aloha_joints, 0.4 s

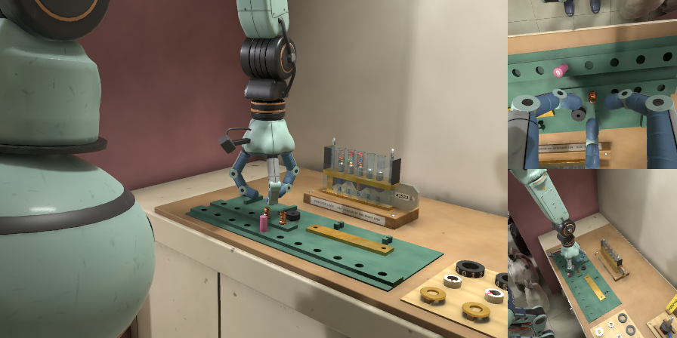R joints -7 38 121 -6 13 -42, 381 51 44, 0 -1 -100, 57 82 -1, 32, tips 0 -24 133, 21 12 133, -21 12 132. Torso joints 275. Base. Camera -265 -565 341, 68 68 -26, 71 -70 1
[-0.126, 0.659, 2.115, -0.104, 0.233, -0.736, 0.23, 0.000, -0.024, 0.133, 0.021, 0.012, 0.133, -0.021, 0.012, 0.132, 0.275, 0.000, 0.000, 0.000]

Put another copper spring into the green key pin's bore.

[-0.121, 0.715, 2.094, -0.082, 0.203, -0.761, 0.13, 0.000, -0.016, 0.133, 0.014, 0.008, 0.133, -0.015, 0.009, 0.132, 0.275, 0.000, 0.000, 0.000]
